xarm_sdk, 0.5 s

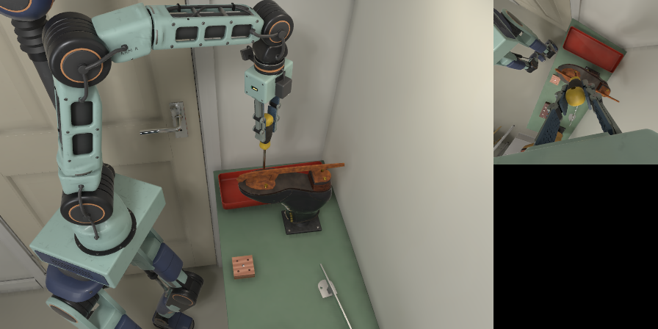R 343 299 1195, 0 0 -100, 34 94 1, 32. Base. Camera 542 -382 1891, -22 61 -76, 94 34 0
arm.set_servo_cartesian([342.6, 299.3, 1194.9, 179.7, 0.0, 160.0])
arm.set_gripper_position(194)
base.move(0.0, 0.0, 0.0)

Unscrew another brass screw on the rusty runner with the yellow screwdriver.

arm.set_servo_cartesian([341.5, 299.1, 1194.5, 179.6, 0.0, 97.0])
arm.set_gripper_position(0)
base.move(0.0, -0.2, 0.0)
